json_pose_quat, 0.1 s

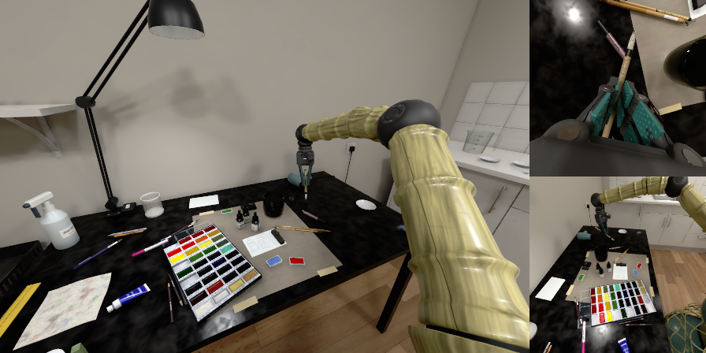R 880 -494 149, -16 -2 -99, 48 87 -10, 10. Base. Camera 138 -30 562, 86 -29 -42, -32 -95 0
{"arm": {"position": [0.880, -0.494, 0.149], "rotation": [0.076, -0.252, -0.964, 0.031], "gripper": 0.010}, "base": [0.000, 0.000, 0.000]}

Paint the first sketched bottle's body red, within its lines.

{"arm": {"position": [0.882, -0.463, 0.176], "rotation": [0.014, -0.298, -0.953, 0.057], "gripper": 0.000}}
